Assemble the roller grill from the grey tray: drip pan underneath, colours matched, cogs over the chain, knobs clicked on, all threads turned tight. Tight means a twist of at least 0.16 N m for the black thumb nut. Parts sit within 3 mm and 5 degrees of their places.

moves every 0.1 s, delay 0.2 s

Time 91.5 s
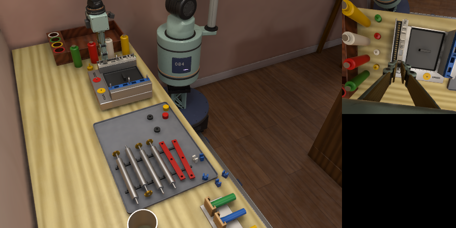C544 R412709583500600500541500409013e464528626

hold
R500500500
hold
hold
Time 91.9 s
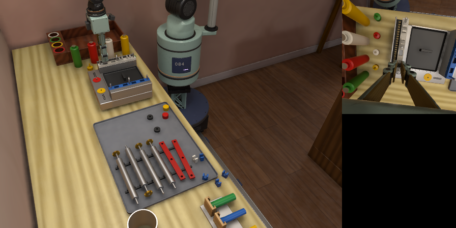C544 R412711583500600500540500409013e463528625

hold
R500501500
R500502499
R500503499
R500503499
R500504500
R500504500
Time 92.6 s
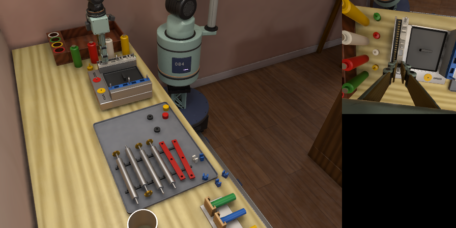C544 R412712583500600500540500409013e463529625

R500504500
R500504500
R500505500
R500505500
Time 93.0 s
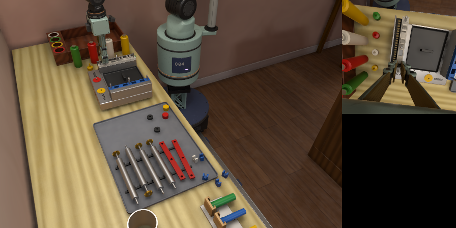C544 R412713583500600500540500409013e461530624

R500504500
hold
R500500500
hold
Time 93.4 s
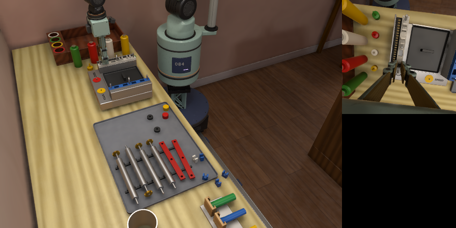C544 R412715583500600500541500409013e460530623

hold
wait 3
R500500500500500500510
R500500500500500500509
hold
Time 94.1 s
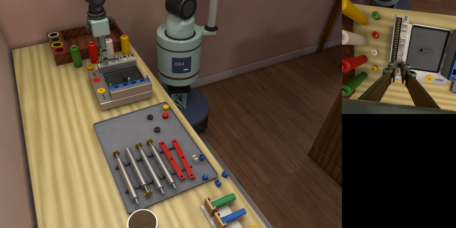C544 R412715583500600500540500409013e460530623

hold
hold
R500495500
R500487500
R501475499
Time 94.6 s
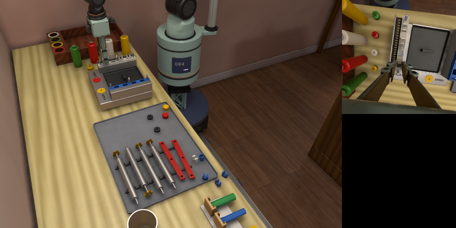C544 R412715583500600500540500409023e460530623

R503465496
R511461487500501500500
R519463477500503500496
R526474466501507499500
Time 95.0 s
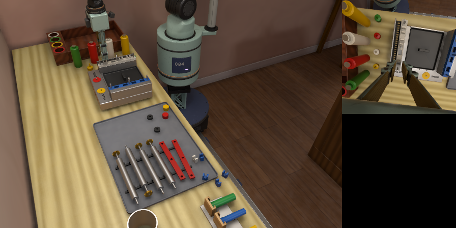C544 R413705582500600500540500409022e467526628

R532488460500510499500
R534501455500512499500
R536505456499512499500
R536507456498512498500
